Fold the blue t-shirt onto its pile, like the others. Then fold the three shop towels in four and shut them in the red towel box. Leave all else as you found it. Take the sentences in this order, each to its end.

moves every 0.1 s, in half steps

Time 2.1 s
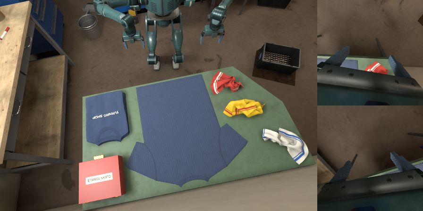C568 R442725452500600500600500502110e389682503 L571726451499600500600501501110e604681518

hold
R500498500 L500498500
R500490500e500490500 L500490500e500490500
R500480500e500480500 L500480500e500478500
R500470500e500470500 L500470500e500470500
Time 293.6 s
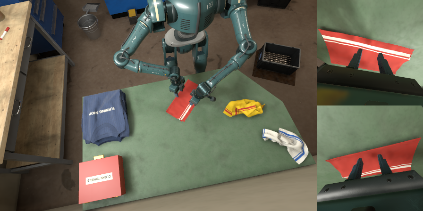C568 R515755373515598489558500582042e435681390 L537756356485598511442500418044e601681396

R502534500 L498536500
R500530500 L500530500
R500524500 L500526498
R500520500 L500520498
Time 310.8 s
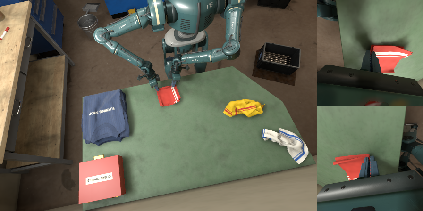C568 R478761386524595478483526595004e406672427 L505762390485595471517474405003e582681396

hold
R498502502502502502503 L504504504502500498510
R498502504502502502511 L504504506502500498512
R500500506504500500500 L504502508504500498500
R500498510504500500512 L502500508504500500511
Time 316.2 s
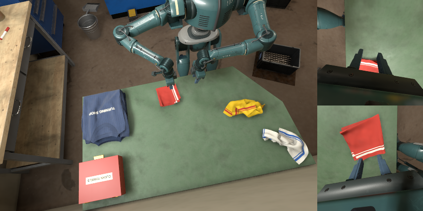C568 R501736379509600501482500598039e436669422 L540737386491600499517500401040e619669398

B500508500
B501507500
B501507500
B500506500
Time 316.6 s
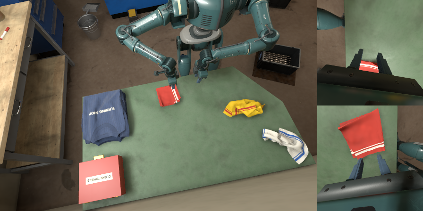C568 R505736380509600501482500598039e440669422 L544737387491600499517500401040e622669399

B500506500
B500505500
B500504500
B500503500
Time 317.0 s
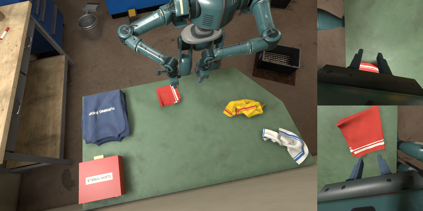C568 R507736380509600501482500598039e442669423 L547737387491600499517500401040e624669399

hold
hold
hold
hold
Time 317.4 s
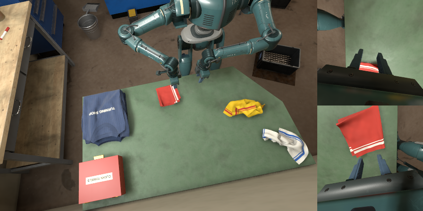C568 R508736380509600501482500598039e442669423 L547737387491600499517500401040e625669399

hold
hold
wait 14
R512498498500504500500 L520496496
R528498495500508502500 L542492491500500498500
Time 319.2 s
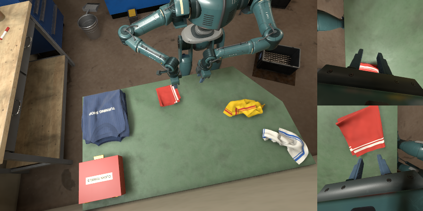C568 R508736380509600501483500599039e443669422 L548736387491600499517500401040e626668399

R550496489500514502500 L570486484
R564496485500518502500 L590482478502500496500
R570496482500520504500 L595484476502500496500
R570496480500520504500 L593486474500500496500e574482516
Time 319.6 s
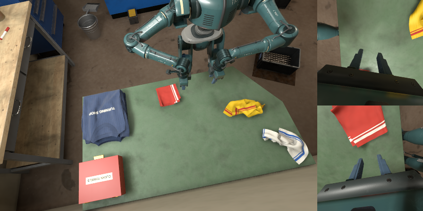C568 R521735377506600500496500600039e451671410 L566733382494600499517500402040e642666401

R569496476500520504500 L593486472500500496500e568480520
R571498474500520502500 L591488472502500496500e565484523
R573500472500520502500 L589490470502500494500
R573500472500520504500 L585490468
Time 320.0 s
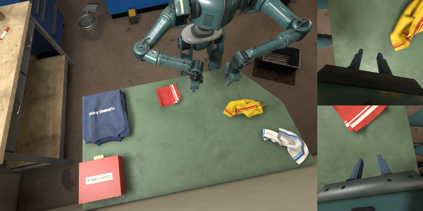C568 R539734371503600500513500599039e464673396 L589730375497600500517500401040e656662406

R573500470500520504500e573500450 L583494466500500496500
R573498468500520502500 L583496466500500496500
R573500466500520502500 L581498464502500496500
R575502466500522502500 L577500462
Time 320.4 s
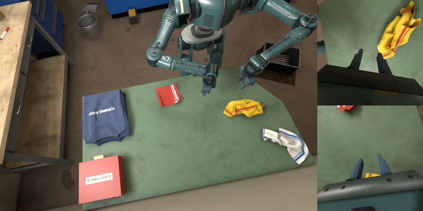C568 R553734364500600500527500596039e481674386 L605729368499600500517500401040e666662411

R577506462500524500500 L575502462
R577510458500526500500 L575502460e524498517
R579514454500526500500 L573504458e516498512
R579516450500524498500 L571504454e512500510
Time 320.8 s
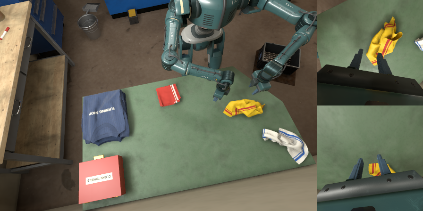C568 R572737354499600501547500588039e500676381 L624730358500600500517501401040e671662415

R579520448500524498500 L569506454
R577520448498524500500 L563508455
R563516457498520500500 L549508463
R543510469498514500500 L533504475
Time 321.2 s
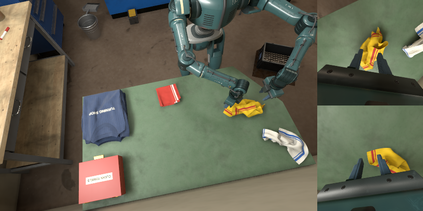C568 R588740343499600501561500579039e521678381 L637732350500600501517501401040e672664415

R520506484 L516502488
hold
hold
hold
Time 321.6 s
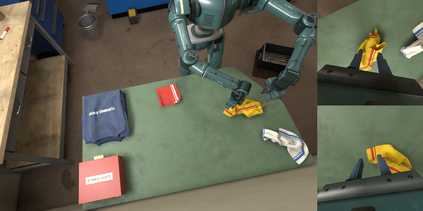C568 R589740342500600500562500579039e526678382 L638732349500600500517500401040e671665415

R500500500
hold
R502504500 L498502500496500500500
R502510498 L494504502490500498500
R504520496 L488510508480500496497
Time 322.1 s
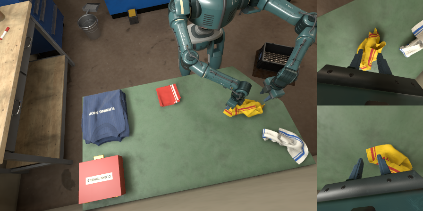C568 R589742342500600500562500579039e526679382 L637733349501600495517494402039e673665415

R504528496 L482516510470500495500
R504532496500498500500 L480520512466500495500
R504534494 L480520510466500495500e524498519
R504532496 L482518508464500495497e520500518
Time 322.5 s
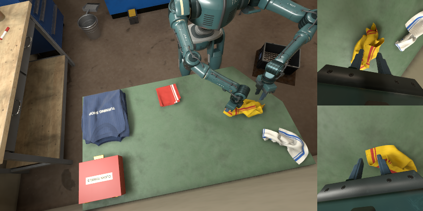C568 R590749341500600500561500579039e529682383 L633737351506595469516469406034e679665421

R504530496e514508506 L484518508464500495500e516512518
R504528498500498500500 L486518506464500495500
R502526498 L490518502466500495500
R500526500 L490518500468500495500
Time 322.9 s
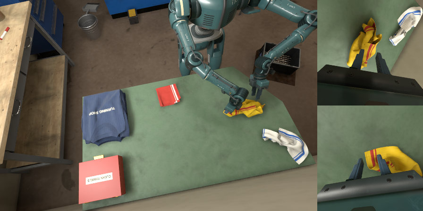C568 R591755340500600500561500580039e533684385 L630740353509585448514447416034e682669424

R500524500 L492520502474500495500
R500522500 L494520502476500497497
R500522500 L494520502478500496500
R498520500 L494522502478500496500
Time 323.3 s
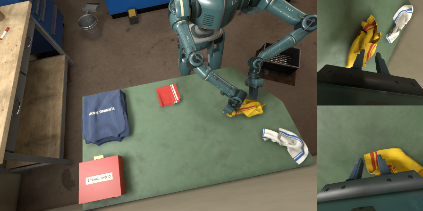C568 R591760340500600500561500580039e534687386 L628745353511573433512432428031e682675425

R500518500 L496522500478500496500
R500516500 L498518498482500496500
R500512502 L498512498486500498500
R500506500 L500508500490500498500
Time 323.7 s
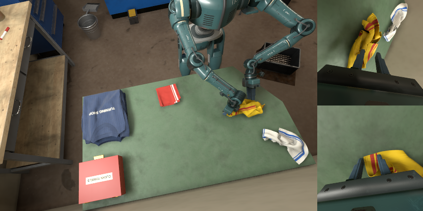C568 R591763340500600500560500580039e535689387 L628749354513562423511422439031e681682426

R500504500500500500497
hold
L500500498
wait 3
R498504500500500500503
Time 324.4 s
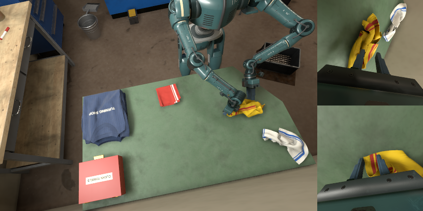C568 R591763340500600500560500580036e536689387 L628749353513561422510421439031e681683426

hold
R498504500 L494504498
R498504500500500502497 L488506496
L482510494e484504484
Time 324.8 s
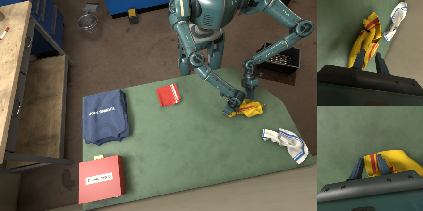C568 R591763340500600500560500580039e536689387 L626750353513561422510421439031e680683425

L478514490500500500503e480506480
L480516488
L484516488
L488514486
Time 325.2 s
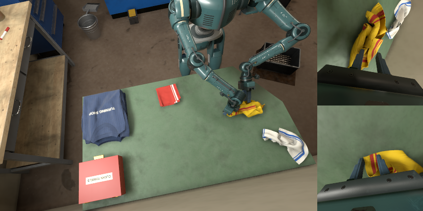C568 R591763340500600500560500580036e536689387 L623753351513561422510421439034e676685422

L490514486
R498504500500502500503 L494514482
L500514480
L502510478
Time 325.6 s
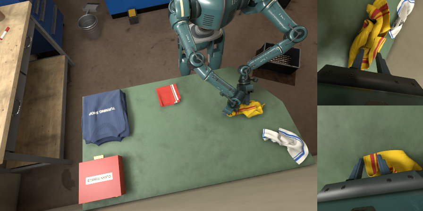C568 R591763340500600500561500579039e536689387 L621756347513561422510421439034e673687420

R498504500498500500497 L503504476
L505502474
R498504500500500502490 L505500476
L504500480
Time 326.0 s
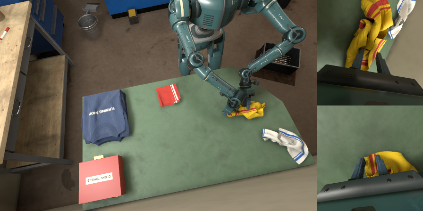C568 R591763340500600500561500580028e535689387 L622757342513561422510421439034e671687419

R498504498500500500510 L504500486
hold
R500504500 L502500498
hold
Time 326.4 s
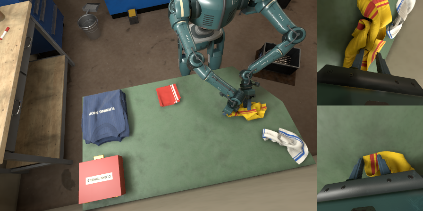C568 R591763340500600500561500580038e535689387 L622757340513561422510421439034e671687418

R500504502
hold
hold
hold
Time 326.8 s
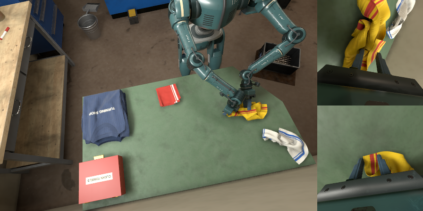C568 R591763340500600500560500580038e535689387 L622757340513561422510421439034e671687418

hold
hold
hold
L500500496500500500497
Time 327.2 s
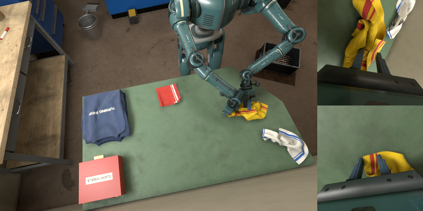C568 R591763340500600500561500580038e535689387 L622757340513561422510421439034e671687418

L500498490500500500493
L502494484
L504492480500500500495e494488492
L504492478
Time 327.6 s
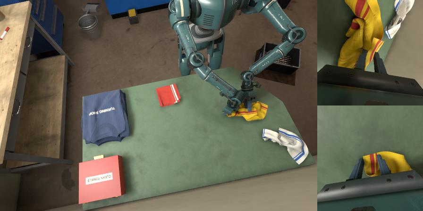C568 R591763340500600500561500580038e535689387 L623755336513561422510421440022e670686417

L504490480
L504486484
L504482490500500500496
L504484494
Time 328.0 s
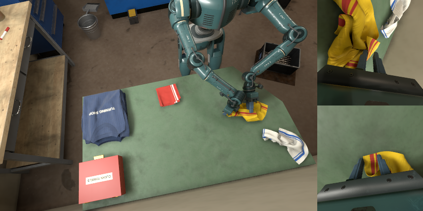C568 R591763340500600500561500580038e535689387 L624753333513561422510421440018e669684416

L502488498
hold
L502498500
hold
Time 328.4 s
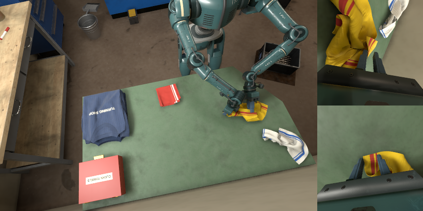C568 R591763340500600500561500580038e535689387 L624751333513561422510421440018e670683416

hold
hold
L504500500
L508502500
L516502500
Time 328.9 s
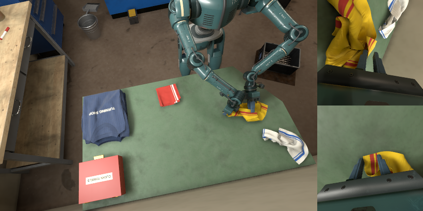C568 R591763340500600500561500580038e535689387 L625751333513561422510421440018e670683417

L522504500
L522504500
L520502502
L518502502
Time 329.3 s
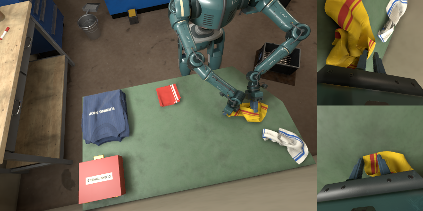C568 R591763340501600500561500580038e535689387 L630751333513561422510421440018e673683419

L512502500
hold
hold
hold
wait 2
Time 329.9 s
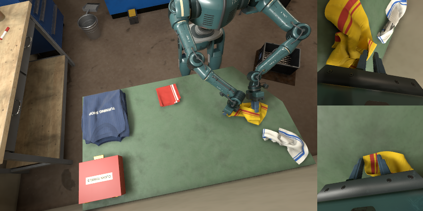C568 R591763340500600500561500580038e535689387 L631752333513561422510421440018e674683419

hold
hold
hold
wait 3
R500504502500500502490
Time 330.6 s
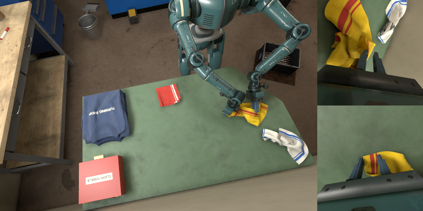C568 R591763340500600500561500580038e535689387 L631752333513561422510421440018e674683419

R502504504500500502490 L500500500500500500497
R502504504500500500490 L502500500
R500504504500500500490
R500504504
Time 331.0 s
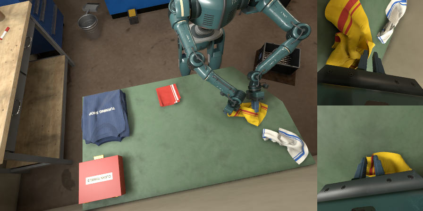C568 R592763341500600500560500580018e536689387 L631752333513561422510421440015e674683420

R500504504500500500493
R502504504
R502504504500500502494 L500500500500500500485
R502504506500500502494 L502500500
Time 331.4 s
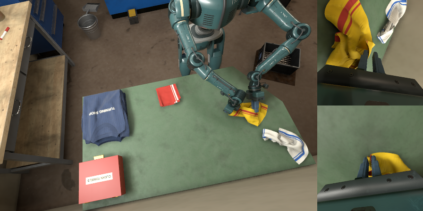C568 R592763342500600500560500580009e536689387 L631752333513561422510421440015e674683420

R502504506500500500495 L504502500
R502504504500500500495
L502500500
hold
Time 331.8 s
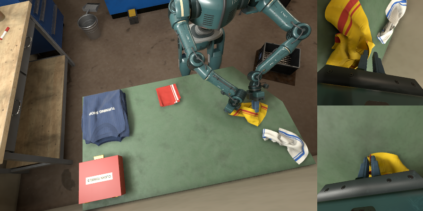C568 R593763342500600500560500580008e536689387 L632752334513561422510421440015e674683420

hold
hold
hold
hold
hold
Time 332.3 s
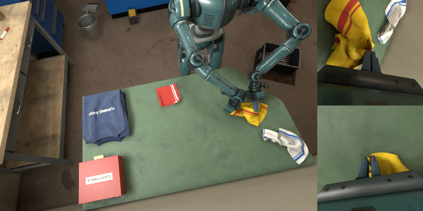C568 R593763342500600500560500580008e536689387 L632751334513561422510421440002e674683420

R496488500498496500500 L502486504506500502500
R492468498496488500500 L506466508512500502500e512462500
R486442492494480500500 L506442514518502502500e516440500
R482426492494476500500 L506428518524502501500e518428504
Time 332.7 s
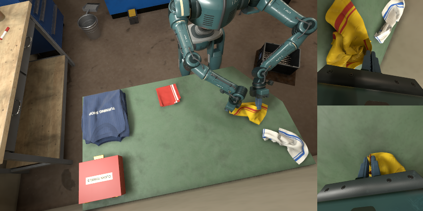C568 R591754342500600496551503586008e530686384 L633742336512569428511427432002e677675420

R478418492494474500500e452452479 L508424516526502501500
R478418490494472500500 L504426514526502501500
R476420491494472500500 L500430510526502501500
R476422491494472500500 L498434508526502501500
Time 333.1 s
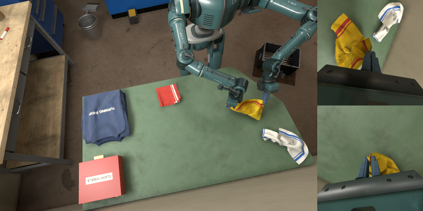C568 R586738340501600492534507594008e520676380 L634728338510580441511440421002e679661421

R474420487494474500500 L494438506522500504500
R474420485494476502500 L488440504520498506500
R474420483494476504500e476452497 L484444502522498506500
R472422481494476504500 L480444500522498504500
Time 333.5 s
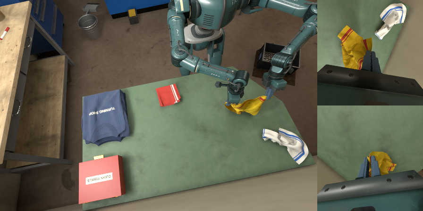C568 R579718337501599487513513598008e513666379 L631712339507590457513456411002e676653419

R470422479492476502500 L476446501520498504500
R469424477492476502500 L472448499520498504500
R465426477494476502500 L470448499520498504500
R465428477494476502500 L468448497520498504500e458472479
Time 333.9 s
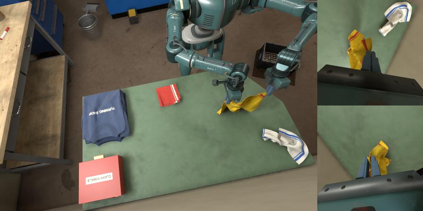C568 R573704332503598482496518598008e507658380 L625702339505595469515469406002e668648415

R459434477494480502500 L468448497518498504500e453472477
R457438477496482502500 L466450495514500502500e454476479
R451442477498490502500 L460450489508500502500
R445446477 L452450483
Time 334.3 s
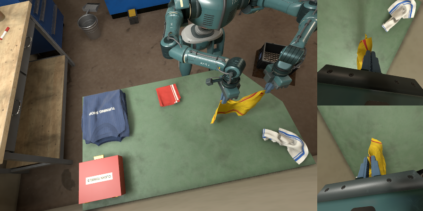C568 R564689327504598480483521596008e501652381 L617691337503598480516479404002e658643410

R437450475 L445450477
R435456475 L441454475
R446466481 L450464479
R462478487 L466476487
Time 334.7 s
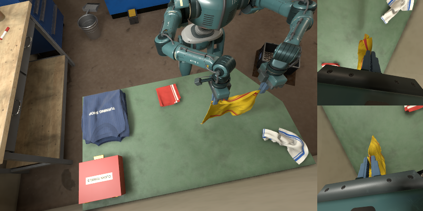C568 R549679322504598480484521596008e496648383 L604680332503598480516480403002e644639406

R484488494 L484488492
R496496498
hold
hold
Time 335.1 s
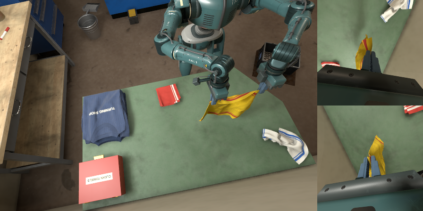C568 R548678322504598480484521596008e495648383 L603679331503598480516479404002e641639405

hold
hold
R500502500
Re498494502
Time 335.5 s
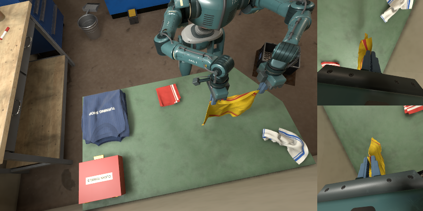C568 R548678322504598480484521596008e495648383 L603679331503598480516479404002e641639405

hold
hold
hold
hold
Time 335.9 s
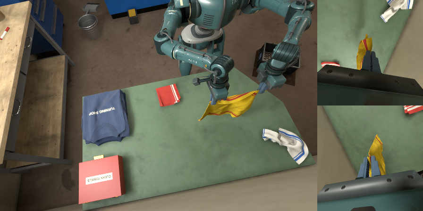C568 R548678322504598480484521596008e495647383 L603679331503598480516479404002e641639405

hold
hold
hold
hold
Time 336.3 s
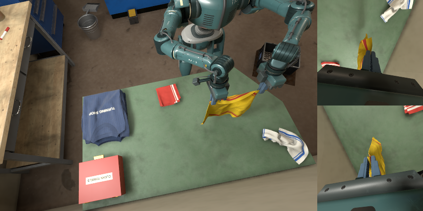C568 R548678322504598480484521596008e495647383 L603679331503598480516479404002e641639405

hold
hold
hold
hold
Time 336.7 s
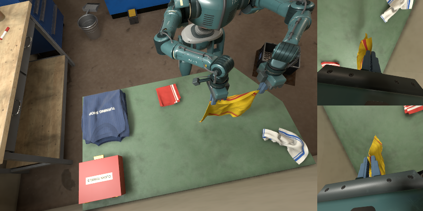C568 R548678322504598480484521596008e495647383 L603679331503598480516479404002e641639405

hold
hold
hold
hold
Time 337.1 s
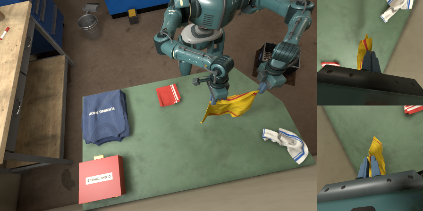C568 R548678322504598480484521596008e495647383 L603679331503598480516479404002e641639405

hold
hold
hold
hold
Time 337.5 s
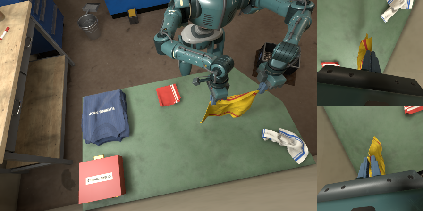C568 R548678322504598480484521596008e495647383 L603679331503598480516479404002e641639405

hold
hold
hold
hold
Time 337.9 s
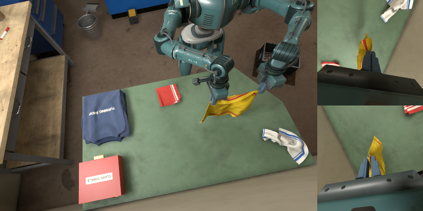C568 R548678322504598480484521596008e495647383 L603679331503598480516479404002e641639405

hold
hold
hold
hold
hold
